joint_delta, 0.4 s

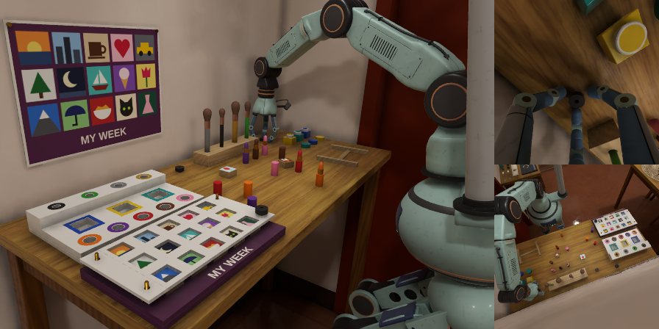R joints 18 48 65 4 56 -134, 582 -197 16, 1 0 -100, -41 91 0, 38, tips 0 -27 147, 24 14 147, -24 14 147. Torso joints 192. Base. Camera -97 951 370, 51 -79 -33, -83 -55 4

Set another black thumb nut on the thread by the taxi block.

R500500500500500500489t500505500i495497500m505497500 B500500500
